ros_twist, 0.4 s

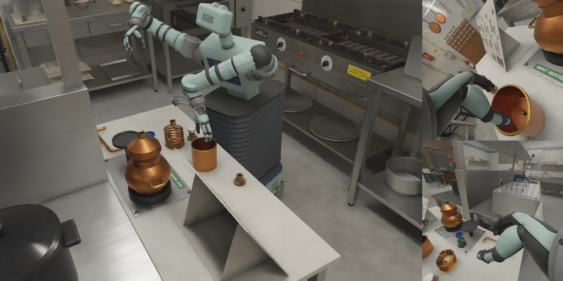R 498 -218 381, 11 66 -74, 99 -17 -1, 46, tips 13 10 105, 18 69 105, 3 68 105. L 589 247 147, 2 4 -100, -34 -94 -5, 64, tips 13 -1 105, 18 -78 106, 4 -78 105. Base. Camera 1494 1121 927, -62 -57 -54, -66 75 -3

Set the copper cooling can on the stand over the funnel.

right_twist: {linear: {x: 0.000, y: 0.000, z: 0.000}, angular: {x: 0.00, y: 0.00, z: 0.00}}
right_gripper: {position: 0.047}
right_thumb: {thumb_x: 0.000, thumb_y: 0.000, thumb_z: 0.000}
right_index: {index_x: 0.000, index_y: 0.000, index_z: 0.000}
right_middle: {middle_x: 0.000, middle_y: 0.000, middle_z: 0.000}
left_twist: {linear: {x: -0.002, y: -0.003, z: -0.054}, angular: {x: 0.02, y: 0.00, z: 0.02}}
left_gripper: {position: 0.041}
left_thumb: {thumb_x: -0.001, thumb_y: -0.022, thumb_z: 0.000}
left_index: {index_x: -0.002, index_y: 0.021, index_z: 0.000}
left_middle: {middle_x: 0.000, middle_y: 0.026, middle_z: 0.002}
cmd_vel: {linear: {x: 0.000, y: 0.000}, angular: {z: 0.000}}
